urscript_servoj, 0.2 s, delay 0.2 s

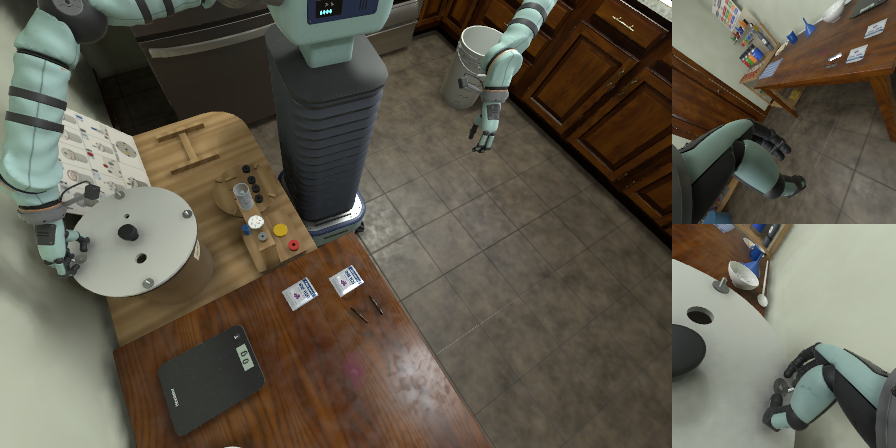R joints 45 91 -84 55 146 -27 -17, 402 -723 218, 0 0 -100, 91 -40 0, 15, tips 14 20 91, 14 59 92, 5 36 61. L joints 62 86 -87 125 49 -45 78, 411 289 223, 0 0 -100, -97 26 0, 32, tips 13 -17 104, 17 -61 105, 3 -62 105. Torso joints 356. Base. Camera 788 -346 868, -38 23 -90, 38 92 7
servoj([0.7777, 1.5932, -1.4696, 0.9664, 2.5468, -0.4750, -0.2943]) # right
rq_move(206) # right
set_thumb([0.014, 0.020, 0.091]) # right
set_index([0.014, 0.059, 0.092]) # right
set_middle([0.005, 0.036, 0.061]) # right
servoj([1.0828, 1.5079, -1.5249, 2.1855, 0.8587, -0.7770, 1.3637]) # left
rq_move(152) # left
set_thumb([0.013, -0.017, 0.104]) # left
set_index([0.017, -0.061, 0.105]) # left
set_middle([0.003, -0.062, 0.105]) # left
set_torso([0.356])
set_base([0.000, 0.000, 0.0000])

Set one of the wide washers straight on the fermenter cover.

servoj([0.7724, 1.5884, -1.4662, 0.9599, 2.5542, -0.4774, -0.2991]) # right
rq_move(231) # right
set_thumb([0.015, 0.024, 0.091]) # right
set_index([0.016, 0.051, 0.092]) # right
set_middle([0.005, 0.036, 0.062]) # right
servoj([1.0841, 1.5070, -1.5246, 2.1863, 0.8601, -0.7797, 1.3646]) # left
rq_move(151) # left
set_thumb([0.013, -0.016, 0.104]) # left
set_base([0.000, 0.000, -0.0001])
